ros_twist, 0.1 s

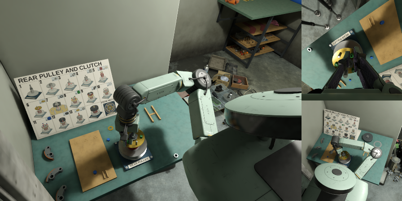R 486 200 989, 0 0 -100, 54 84 0, 10. Base. Camera 51 379 1699, 60 -37 -71, -46 -88 7

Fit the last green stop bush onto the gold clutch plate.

twist: {linear: {x: 0.000, y: 0.000, z: -0.016}, angular: {x: 0.00, y: 0.00, z: 0.00}}
gripper: {position: 0.000}
cmd_vel: {linear: {x: 0.000, y: 0.000}, angular: {z: 0.00}}
